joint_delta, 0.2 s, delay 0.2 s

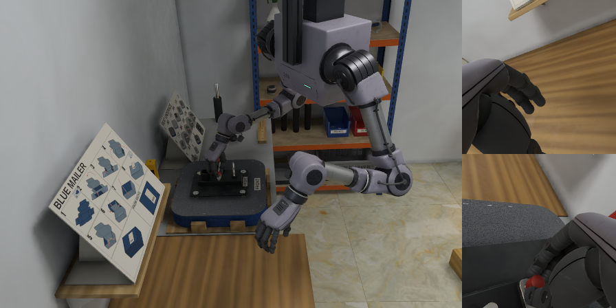R joints -32 13 120 20 -53 -11, 289 -283 155, -4 4 -100, 97 26 -3, 9, tips 14 34 124, 21 58 125, 5 58 125, -12 43 56, -28 40 51. L joints -14 25 134 16 -81 17, 389 329 322, 0 0 -100, -100 0 0, 60, tips 15 -9 125, 24 -85 126, 5 -85 125, -14 -85 122, -36 -85 110. Torso joints 632. Base. Camera 840 1069 1143, -35 -77 -52, -89 45 -7

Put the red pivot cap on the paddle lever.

R502497490501507494491t501515495i499492497m500493496r500500500l500500500 L500499500500500500499t500500500i500500500m500500500r500500500l500500500 B500500500
